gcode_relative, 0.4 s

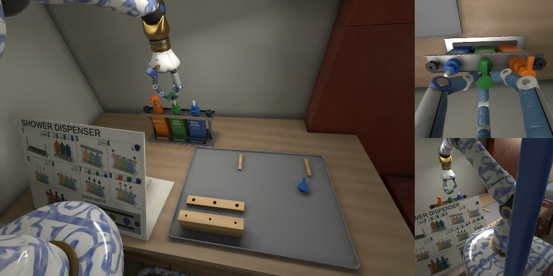R 632 -56 215, 0 0 -100, 56 83 -1, 21, tips 0 -17 146, 18 10 146, -16 9 146. Base. Camera 77 -324 538, 71 21 -68, 20 -98 -9

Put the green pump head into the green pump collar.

G91 G1 X1.1 Y0.3 Z-0.4 A-0.3 B0.1 C0.3 S6.8
